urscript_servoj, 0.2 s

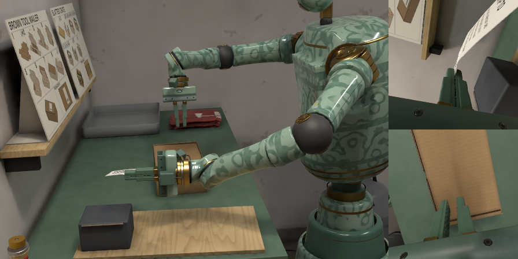R joints 89 30 -78 88 121 -103 -2, 536 -99 173, 0 24 -97, 100 1 1, 13. L joints 70 55 -91 88 -33 -52 51, 683 342 167, 100 -1 2, 2 0 -100, 0. Torso joints 306. Base. Camera 570 1604 641, -4 -96 -28, -100 6 -5
servoj([1.5554, 0.5241, -1.3617, 1.5399, 2.1151, -1.7917, -0.0305]) # right
rq_move(226) # right
servoj([1.2228, 0.9544, -1.5854, 1.5441, -0.5788, -0.8993, 0.8909]) # left
rq_move(255) # left
set_torso([0.306])
set_base([0.000, 0.000, 0.0000])

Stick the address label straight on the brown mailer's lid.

servoj([1.2041, 0.9423, -1.5862, 1.5877, -0.7690, -0.8350, 0.9723]) # left
